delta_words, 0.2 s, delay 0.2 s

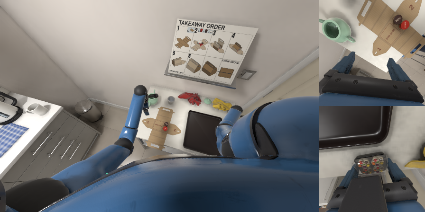R 633 885 362, 34 94 -6, 18 0 98, 84. L -98 713 416, 6 100 7, 12 6 -99, 94. Base. Camera 906, 0 85 52, 100 0 0

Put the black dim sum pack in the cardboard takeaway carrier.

R left 1 up 1 near 1 close 13 L right 0 B500500500
